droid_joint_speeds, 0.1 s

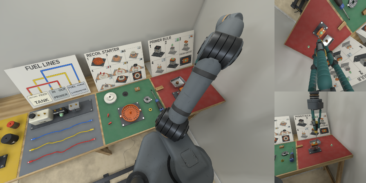R joints -43 59 31 74 -27 90 105, 570 -4 238, 0 0 -100, -54 84 0, 32. Torso joints 832. Camera 6 192 772, 51 18 -84, 33 -94 0

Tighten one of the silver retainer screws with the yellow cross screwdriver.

[0.23, -0.30, -0.06, 0.09, -0.02, -0.01, -1.40, 0.88, 0.000]
